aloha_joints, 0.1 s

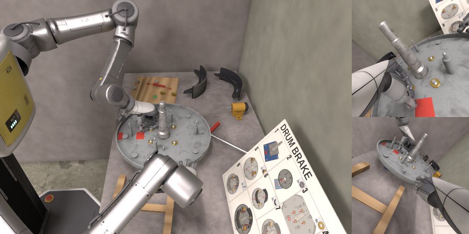R joints 41 45 -28 101 84 -80 -34, 631 -201 80, 1 1 -100, 18 98 1, 40, tips 31 105 101, 29 155 105, 5 168 106, -19 156 105. L joints 90 44 -113 136 37 -90 143, 531 105 78, 9 2 -100, -93 -35 -9, 4, tips 18 -37 119, 19 -67 121, 7 -48 68, -11 -46 60. Torso joints 669. Base. Camera 588 -667 804, 4 76 -65, 100 -5 0
[1.569, 0.772, -1.976, 2.366, 0.641, -1.571, 2.497, 0.04, 0.018, -0.037, 0.119, 0.019, -0.067, 0.121, 0.007, -0.048, 0.068, -0.011, -0.046, 0.060, 0.715, 0.787, -0.494, 1.769, 1.459, -1.398, -0.601, 0.39, 0.031, 0.105, 0.101, 0.029, 0.155, 0.105, 0.005, 0.168, 0.106, -0.019, 0.156, 0.105, 0.669, 0.000, 0.000, 0.000]

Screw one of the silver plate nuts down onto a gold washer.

[1.548, 0.777, -2.007, 2.345, 0.575, -1.521, 2.449, 0.00, 0.022, -0.069, 0.106, 0.026, -0.036, 0.103, 0.007, -0.048, 0.068, -0.011, -0.046, 0.060, 0.721, 0.785, -0.496, 1.761, 1.460, -1.402, -0.602, 0.37, 0.031, 0.105, 0.101, 0.029, 0.155, 0.105, 0.005, 0.165, 0.110, -0.019, 0.156, 0.106, 0.668, 0.000, 0.000, 0.000]
